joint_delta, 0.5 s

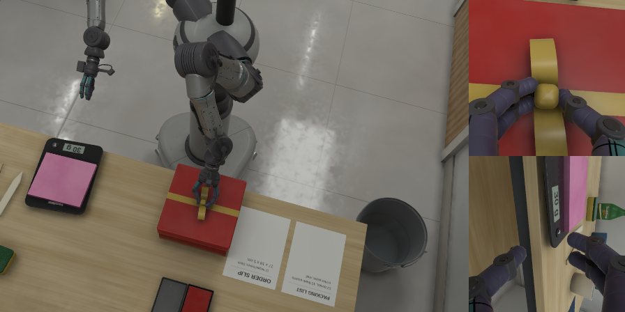R joints 107 48 55 116 19 12 -102, 400 -61 79, 56 69 -47, 30 36 88, 29, tips 0 -20 96, 8 19 97, -8 20 96. L joints 146 -6 -51 138 -42 31 151, 263 405 106, 48 47 -74, 71 -70 2, 11, tips 0 11 96, 8 -12 97, -8 -12 96. Torso joints 183. Camera 545 832 1394, -29 -35 -89, -86 50 9

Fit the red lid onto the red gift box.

Rt500500500i500500500m500500500 L449498498508550555470489t500488495i500510496m500509496
